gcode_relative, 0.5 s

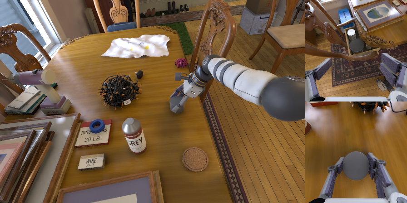R 491 -502 34, 54 -15 -83, -27 -96 0, 60. L 364 313 268, 60 -14 -79, -34 -93 -10, 120. Camera 597 -13 556, -1 -71 -71, -98 14 -12

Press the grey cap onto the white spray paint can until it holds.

T1 G91 G1 X25.7 Y22.5 Z71.4 A0.0 B-0.1 C3.1 S59.5
